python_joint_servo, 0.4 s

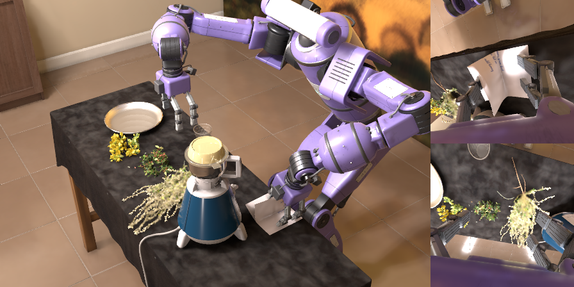R joints 130 64 -74 96 -77 97 -117, 612 -88 216, 0 0 -100, 0 100 0, 128. L joints -19 112 34 114 121 -53 20, 469 297 33, 0 -39 -92, 0 92 -39, 83. Torso joints 289. Camera 1337 1375 1256, -42 -70 -58, -85 53 -3
right.servo_j([2.266, 1.116, -1.285, 1.677, -1.338, 1.700, -2.050])
right.gripper.move(0.128)
left.servo_j([-0.339, 1.952, 0.601, 1.992, 2.115, -0.920, 0.353])
left.gripper.move(0.083)
torso.move(0.289)

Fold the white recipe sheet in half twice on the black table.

right.servo_j([2.265, 1.115, -1.285, 1.675, -1.338, 1.700, -2.051])
left.servo_j([-0.351, 2.001, 0.587, 2.020, 2.132, -0.852, 0.379])
left.gripper.move(0.127)
